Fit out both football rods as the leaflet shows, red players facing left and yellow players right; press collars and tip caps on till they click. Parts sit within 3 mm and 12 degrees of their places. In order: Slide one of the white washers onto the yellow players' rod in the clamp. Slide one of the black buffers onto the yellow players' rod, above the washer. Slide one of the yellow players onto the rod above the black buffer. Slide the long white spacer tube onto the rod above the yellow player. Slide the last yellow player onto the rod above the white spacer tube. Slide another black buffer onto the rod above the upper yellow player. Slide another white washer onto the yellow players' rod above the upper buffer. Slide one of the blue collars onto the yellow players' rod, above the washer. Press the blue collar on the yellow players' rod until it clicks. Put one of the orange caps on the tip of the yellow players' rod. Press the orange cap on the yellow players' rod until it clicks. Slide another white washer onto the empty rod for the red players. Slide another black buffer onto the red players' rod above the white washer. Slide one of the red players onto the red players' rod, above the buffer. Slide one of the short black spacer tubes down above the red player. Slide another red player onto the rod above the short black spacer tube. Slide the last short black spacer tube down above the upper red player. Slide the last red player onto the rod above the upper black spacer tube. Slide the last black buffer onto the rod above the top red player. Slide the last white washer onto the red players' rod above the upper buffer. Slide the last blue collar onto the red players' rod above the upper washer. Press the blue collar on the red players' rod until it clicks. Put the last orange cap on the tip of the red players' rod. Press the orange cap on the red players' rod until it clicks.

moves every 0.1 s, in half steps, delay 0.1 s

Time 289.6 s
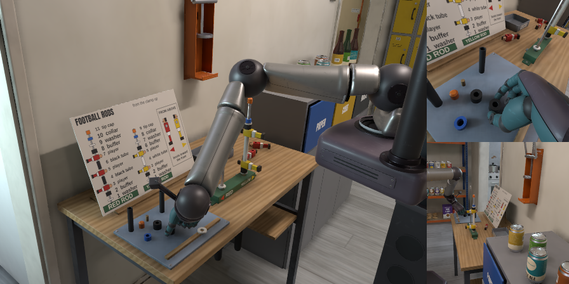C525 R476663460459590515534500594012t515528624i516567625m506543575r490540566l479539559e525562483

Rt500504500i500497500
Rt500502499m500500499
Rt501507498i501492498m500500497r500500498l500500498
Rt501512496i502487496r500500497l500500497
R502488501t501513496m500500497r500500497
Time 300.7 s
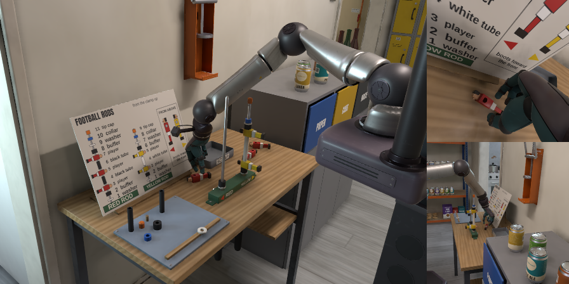C525 R494659537525595480454530584018t515524624i515570625m506543574r490540566l478539560e564544536

R496524495
hold
hold
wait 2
Rt501505500i500497500
hold
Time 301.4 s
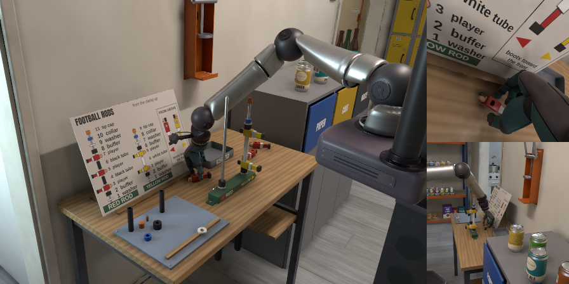C525 R493663536525595481454529584018t515524624i515570625m506543574r490540566l478539560e562548535

Rt500504500i499497500
Rt500504500i500497500
Ri500496500
Rt500503500i500496500
Rt500504500i500496500
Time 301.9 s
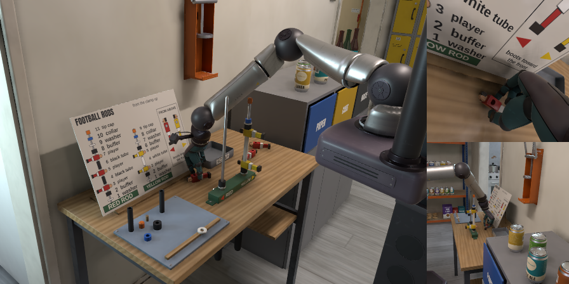C525 R493663536525595481454529584009t515531624i515566625m506543574r490540566l478539560e562548535

Rt500502499i500498499
Rt501507498i501493498m500500498r500500498l501501498
Rt501512496i502488496m500500497r500500497
R500490500t501513496i502487496r500500497l501500497
R500474500498500501500m500500497r500500497l501500497
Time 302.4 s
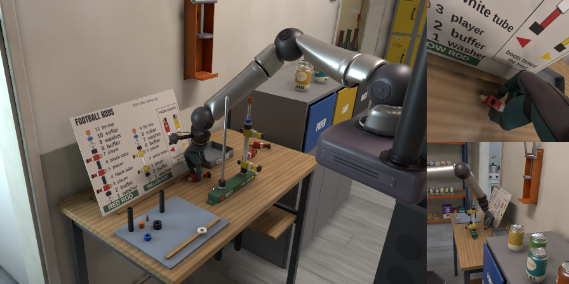C525 R493663536525595481454529584006t515533624i516563625m506544573r490540564l479540558e562548535

R493448496496502499500m500500497r500500497
R480422489488506495500m500500497r500500497l500500498
R469408480483510492500m500500497r500500497l500500498
R462410467478514490500
R461420451478516490500m500500497r500501497l500501498
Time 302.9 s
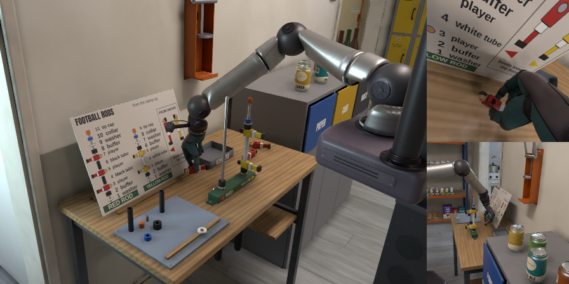C525 R490653535526593475457534583005t515533624i516563625m506544568r490540560l479540554e563543535

R466434431483518490500
R475450407491520490500m500500497l500501498
R486466385498524492500
R497486372505528495500m500501498r500501499l500501499
R510508368510530499500
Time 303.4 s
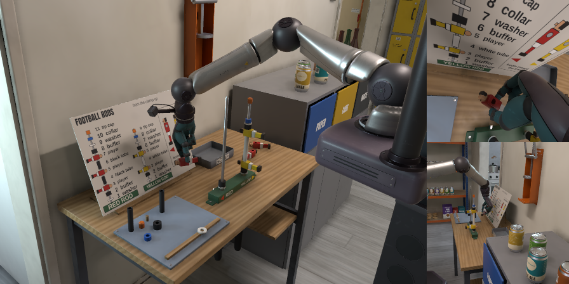C525 R483640519528588462471545584005t515533624i516563625m506544564r490541557l478541552e557539530

R524532373515532502500
R535554382518532505500r499501499
R541572397519532507500e451518452
R541586411517528508500e449536452
R533584432514522506500e455544459
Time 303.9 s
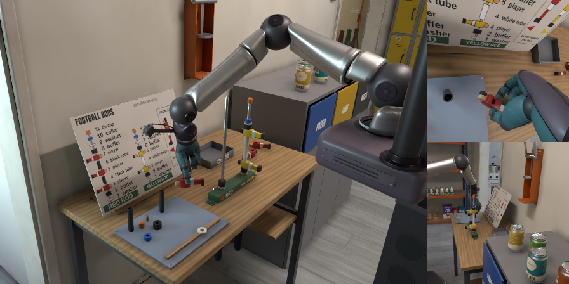C525 R486647494518592466490536593006t515533624i516563625m506545563r490542556l478542551e547538520

R523574456509514504500
R514552477505508503500
hold
R503510497
hold
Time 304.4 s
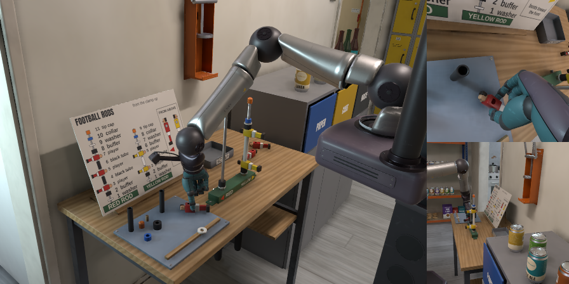C525 R490661485512595471499530596006t515533624i516563625m506545563r489542556l478542551e540545514

hold
hold
Rt501506498i501494498
Rt501500500i500499500
Rt500498500i500502500
Rt500496500i500504500
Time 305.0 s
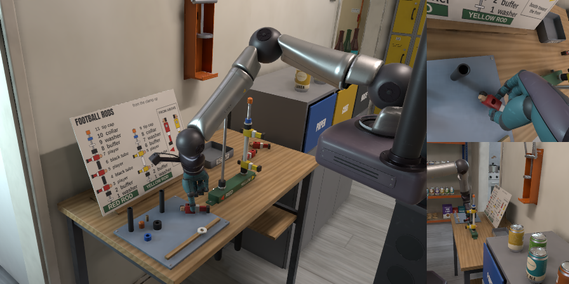C525 R490661485512595471499529596007t515533624i516564625m506545563r489542556l478542551e540545514

Rt500496500i500504500
hold
Rt500496500m500499504r500498502l500499501
Ri500501500m500500506r500498506l500499503
R502498499503502503500t500497500m500500506
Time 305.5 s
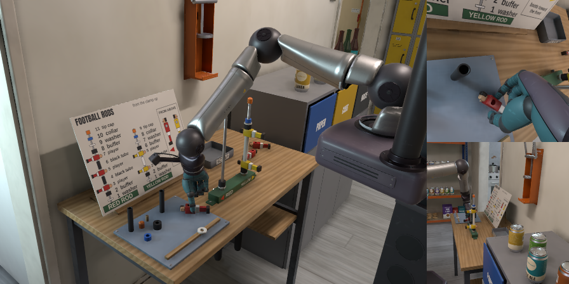C525 R490661485512595471499530596014t515527624i515568625m506544564r490542556l478541551e540545514

R504496499505502509500m500500503l501499506
R504494499509504516500t500498501m500500502r500500502
R504494499513506525500m500500502r500500502
R501494498516508535500i499500500m500500502r500500502
R503494495520508540500m500500502r500500502l500500501
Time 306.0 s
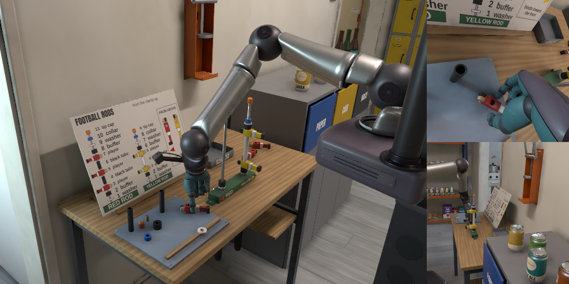C525 R490661485505597475499525597018t515524624i516569625m506544570r490540563l478540558e540543513

R503496495520508542500m500500502r500500502
R503500495521506544500m500500502
R503504495521504544500m500500502l501499501
R503506495520504542500m500500502
R503506497517502537500
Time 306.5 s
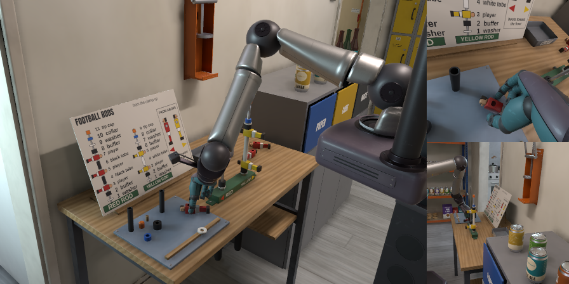C525 R489661485475596490499510599018t515523625i515570625m506544573r490540565l478539559e536540507

R501506498513502532500
R501504498509500523500
hold
hold
hold
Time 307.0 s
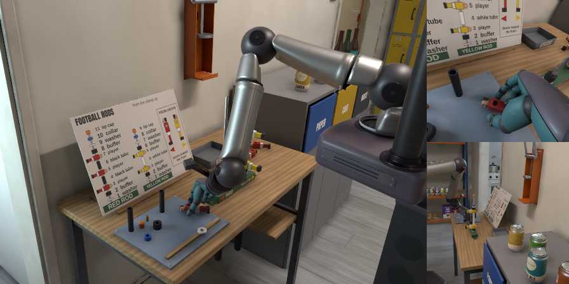C525 R488662485456590499499500600018t515523625i515570625m506543574r490540566l479539560e533544502

hold
Rt500506500i500496501
hold
Rt500506500i500494500
Rt500505500i501492500
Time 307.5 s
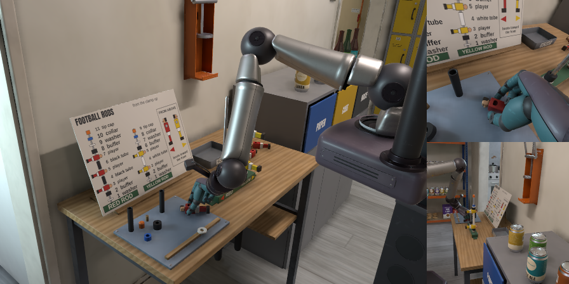C525 R488662485456590499499500600012t515528625i515567626m506543574r490540566l479539560e533544502

Rt500505500i501493500
Rt500505500i501493500
Rt501505498i501494498
Rt501511496i502488495m500500497r500500498l500500498
Rt502518494i503483493r500500497l501500497
